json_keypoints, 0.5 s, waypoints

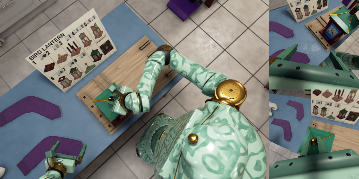R 442 -1 1136, 61 17 -78, 26 -96 0, 21. L 479 266 1097, 27 -57 -78, -90 -44 1, 110. Base. Camera 278 56 1938, 12 -19 -98, -84 -54 0
{"right": {"points": [369.0, -21.3, 1229.5, 436.2, 18.6, 1136.1, 447.1, -21.4, 1136.1]}, "left": {"points": [446.8, 333.5, 1190.6, 420.7, 237.1, 1097.6, 537.6, 294.0, 1096.7]}, "base": [0.0, 0.0, 0.000]}

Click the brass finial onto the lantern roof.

{"right": {"points": [369.2, -21.5, 1225.8, 439.3, 8.1, 1132.4, 444.5, -11.2, 1132.4]}, "left": {"points": [446.8, 333.4, 1190.5, 420.7, 237.0, 1097.5, 537.6, 293.9, 1096.6]}, "base": [0.2, -0.2, 0.000]}
